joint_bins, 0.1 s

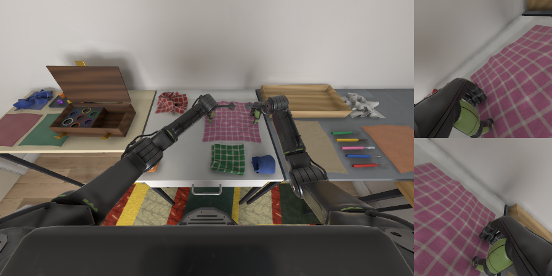R joints 35 19 -15 77 18 -70 11, 620 -260 798, 1 0 -100, 100 0 1, 40, tips 15 20 124, 21 74 125, 4 75 125, -12 75 122, -27 77 109. L joints 52 -1 -54 59 11 -69 49, 624 -20 796, 2 0 -100, -100 1 -2, 40, tips 15 -19 124, 21 -75 125, 4 -74 125, -13 -75 122, -28 -77 109. Torso joints 400. Base. Head 0 55. Camera 96 -2 1362, 57 0 -82, 0 -100 0

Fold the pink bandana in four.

128 128 128 127 128 129 128 105 128 128 128 128 128 128 128 128 128 128 128 128 128 128 128 128 128 128 127 128 129 128 107 128 128 128 128 128 128 128 128 128 128 128 128 128 128 128 128 128 128 128 128 128
